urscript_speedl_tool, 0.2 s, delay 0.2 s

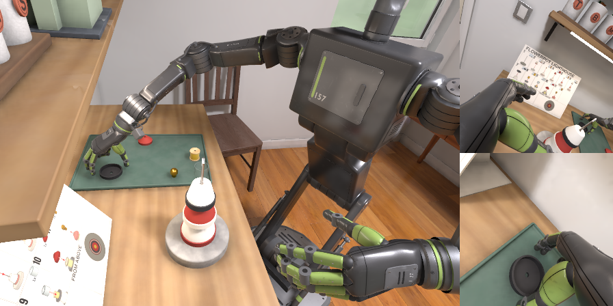R -322 589 659, -1 100 2, -89 0 -46, 86, tips 15 -4 125, 24 97 125, 7 98 126, -10 41 66, -21 40 59. L 159 319 248, -59 38 71, 77 0 64, 96, tips 15 12 123, 21 -106 124, 4 -106 125, -13 -107 122, -28 -104 102. Base. Camera 625, 7 59 80, 99 -12 0

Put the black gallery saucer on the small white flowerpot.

speedl(in_tool([0.001, -0.002, 0.026, 0.00, 0.00, 0.00]), a=5) # right
rq_move(24) # right
set_thumb([0.000, 0.000, 0.000]) # right
set_index([0.000, 0.000, 0.000]) # right
set_middle([0.000, 0.000, 0.000]) # right
set_ring([0.000, 0.000, 0.000]) # right
set_little([0.000, 0.000, 0.000]) # right
speedl(in_tool([-0.001, 0.004, -0.005, 0.00, 0.00, 0.00]), a=5) # left
rq_move(0) # left
set_thumb([0.000, 0.000, 0.000]) # left
set_index([0.000, 0.000, 0.000]) # left
set_middle([0.000, 0.000, 0.000]) # left
set_ring([0.000, 0.000, 0.000]) # left
set_little([0.000, 0.000, 0.000]) # left
set_base([0.000, 0.000, 0.00])
